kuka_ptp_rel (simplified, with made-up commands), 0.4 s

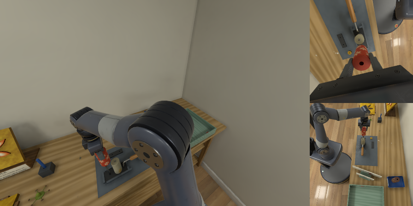R joints -46 25 79 0 76 -61, 371 321 1048, 0 0 -100, -96 -28 0, 46. Torso joints 483. Base. Camera 27 134 1529, 82 -20 -55, -23 -97 0

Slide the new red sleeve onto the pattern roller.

PTP_REL {A1 -0.88, A2 0.40, A3 0.12, A4 -0.01, A5 -0.52, A6 0.88}
GRIP(34.2)
